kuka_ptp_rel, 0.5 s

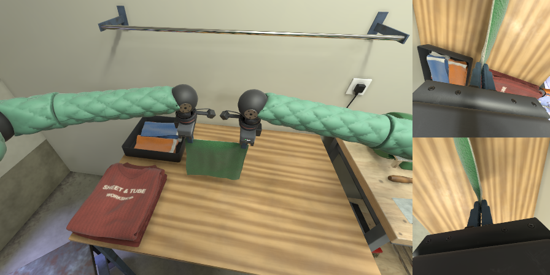R joints 73 46 -79 123 67 -94 -7, 674 -144 1031, 20 -3 -98, 97 -15 21, 4. L joints 82 39 -89 117 71 -85 -20, 704 63 1031, 20 -3 -98, -97 14 -20, 4. Torso joints 765. Base. Head 0 41. Camera 149 -1 1532, 75 0 -66, 0 -100 0

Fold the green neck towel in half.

R: PTP_REL {A1 -0.94, A2 0.29, A3 -0.65, A4 1.22, A5 -2.24, A6 0.75, A7 1.06}
R: GRIP(0.0)
L: PTP_REL {A1 -0.21, A2 0.35, A3 -1.41, A4 1.46, A5 -2.56, A6 0.99, A7 1.82}
L: GRIP(0.0)
